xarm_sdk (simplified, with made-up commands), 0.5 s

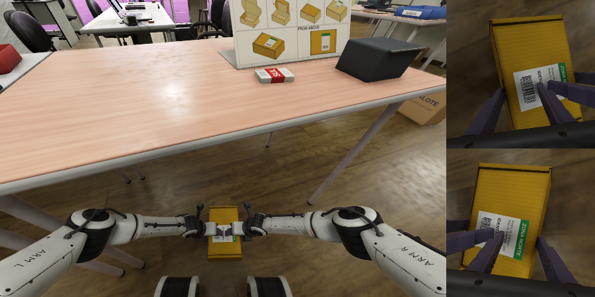R 395 -54 134, 15 31 -94, 7 -95 -31, 65. L 394 46 134, 17 -30 -94, -3 -95 30, 65. Base. Head 0 46. Camera 151 0 981, 69 0 -72, 0 -100 0
right.set_servo_cartesian([395.0, -53.7, 134.1, -162.0, -9.5, 1.2])
right.set_gripper_position(430)
left.set_servo_cartesian([394.2, 46.4, 133.5, 162.2, -9.9, 1.1])
left.set_gripper_position(431)
base.move(0.0, 0.0, 0.0)
head.move(0.0, 46.0)

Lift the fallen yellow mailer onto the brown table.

right.set_servo_cartesian([393.0, -34.1, 139.6, -159.4, -9.8, 1.2])
right.set_gripper_position(414)
left.set_servo_cartesian([392.3, 26.9, 139.2, 159.6, -10.1, 0.9])
left.set_gripper_position(414)
base.move(-16.4, -0.1, 0.9)
head.move(-0.1, 46.0)
